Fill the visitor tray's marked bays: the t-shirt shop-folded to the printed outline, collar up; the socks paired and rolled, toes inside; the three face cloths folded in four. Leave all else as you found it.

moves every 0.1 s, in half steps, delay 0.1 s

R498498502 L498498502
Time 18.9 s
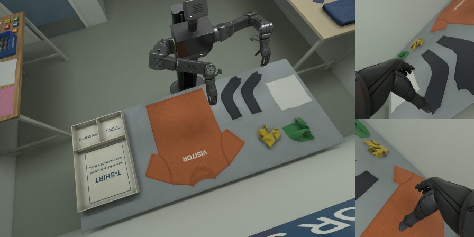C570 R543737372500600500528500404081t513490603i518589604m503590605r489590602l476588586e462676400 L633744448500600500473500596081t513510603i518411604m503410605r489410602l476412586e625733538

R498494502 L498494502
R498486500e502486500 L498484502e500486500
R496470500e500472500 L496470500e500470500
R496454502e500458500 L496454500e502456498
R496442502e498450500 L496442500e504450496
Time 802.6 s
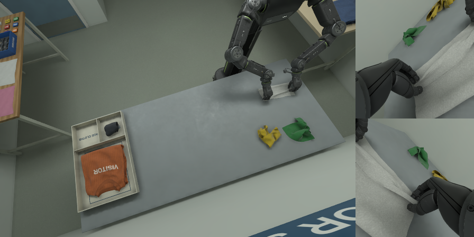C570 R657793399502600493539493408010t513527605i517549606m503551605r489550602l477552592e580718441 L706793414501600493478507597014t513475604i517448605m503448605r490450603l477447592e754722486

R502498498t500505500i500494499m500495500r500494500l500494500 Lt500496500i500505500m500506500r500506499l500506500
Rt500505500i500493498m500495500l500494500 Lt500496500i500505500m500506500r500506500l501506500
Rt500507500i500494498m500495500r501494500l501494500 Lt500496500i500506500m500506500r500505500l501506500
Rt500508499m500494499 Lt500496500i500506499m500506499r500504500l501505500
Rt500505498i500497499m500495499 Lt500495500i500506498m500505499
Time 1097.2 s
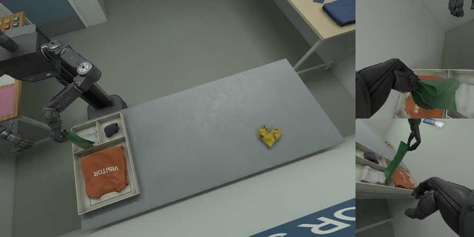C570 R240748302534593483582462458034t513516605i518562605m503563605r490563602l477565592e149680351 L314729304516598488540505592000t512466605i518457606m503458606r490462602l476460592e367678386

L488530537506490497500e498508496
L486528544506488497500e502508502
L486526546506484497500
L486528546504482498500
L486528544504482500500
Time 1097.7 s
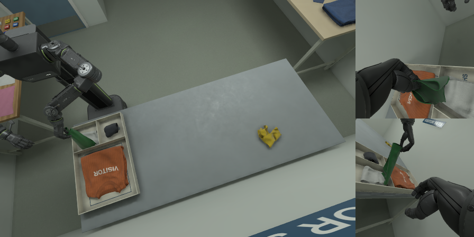C570 R240748302534593483582462458034t513516605i518562605m503563605r490563602l477565592e149680351 L311737313518598494531500595000t512466605i518457606m503458606r490462602l476460592e367680386

L486530542504482500500
L488532541506482499500
L488532541506480499500
L488534539504480500500
L488534539504482500500
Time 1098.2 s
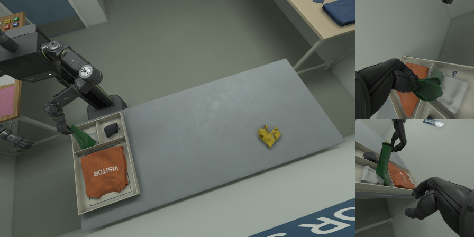C570 R240748302534593483582462458034t513516605i518562605m503563605r490563602l477565592e149680351 L308744322519598500517497598000t512466605i518457606m503458606r490462602l476460592e367683385

L490536537504482500500e491514489
L490536537504482500500e486506485
L490536537504482500500e484496481
L487536535504482500500e480494478
L489538535504484500500e478490476
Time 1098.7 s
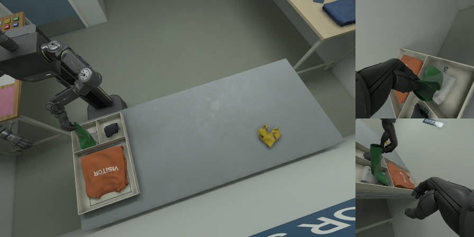C570 R240748302534593483582462458034t513516605i518562605m503563605r490563602l477565592e149680351 L305752329519598505504494600000t512466605i518457606m503458606r490462602l476460592e364686383

L489538535502484500500e482488478
L491540535502486502500e478492478
L491540533504486502500e478496478
L493538529504488502500e478494478
L495534527504490502500e482502484
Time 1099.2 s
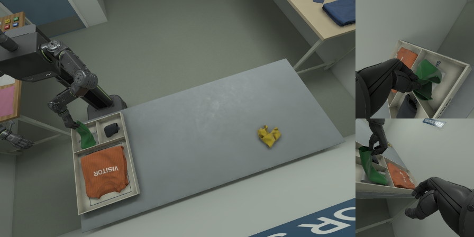C570 R240748302534593483582462458034t513516605i518562605m503563605r490563602l477565592e149680351 L303761337517598510492492599000t512466605i518457606m503458606r490462602l476460592e360684378

L496528522502492502500
L496522518502492502500
L497514512
hold
hold
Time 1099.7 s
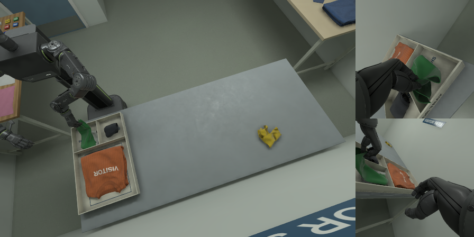C570 R240748302534593483582462458034t513516605i518562605m503563605r490563602l477565592e149680351 L302766340516598512486490599000t512466605i518457606m503458606r490462602l476460592e358686376

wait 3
L499502506
L497506508500502500500
L495510515502504500500
L494512519
L492514523502504500500
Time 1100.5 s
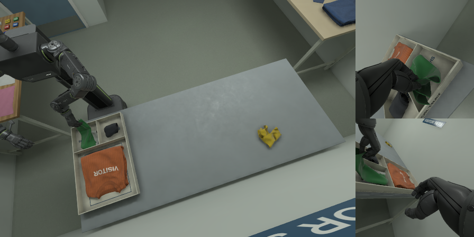C570 R240748302534593483582462458034t513516605i518562605m503563605r490563602l477565592e149680351 L301767341516598512487489599000t512466605i518457606m503458606r490462602l476460592e357687376

L490516525502504500500
L491516527502504500500
L491516529500504502500
L493514529500504502500
L492510525500506500500e498506498
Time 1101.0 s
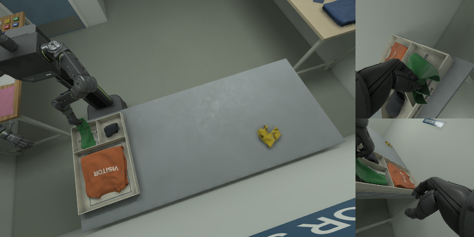C570 R240748302534593483582462458034t513516605i518562605m503563605r490563602l477565592e149680351 L299771346516598514490488599000t512466605i518457606m503458606r490462602l476460592e357690375

L494508523e496504496
L496506517e498500496
L497504512
hold
hold
